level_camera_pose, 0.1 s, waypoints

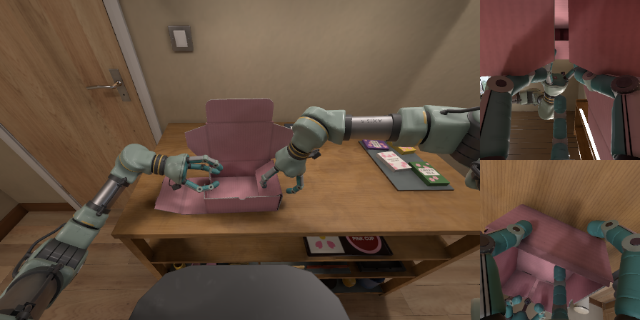R 122 462 408, -20 97 17, -12 14 -98, 77, tips 0 -47 146, 40 23 146, -41 23 147. L -75 424 403, 96 27 3, -16 48 86, 41, tips 0 29 146, 24 -13 147, -25 -14 147. Base. Head -1 42. Camera 524, 0 67 74, 100 0 0
R530615352480597517488514402077t500500500i500500500m500500500 L481606351596527503484548586041t500500500i500500500m500500500 B500500500 E500500

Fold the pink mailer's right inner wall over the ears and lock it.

R532615352495596526509526404075m504501499 L482609351597526503484549586055t500505501i519501501 E499500
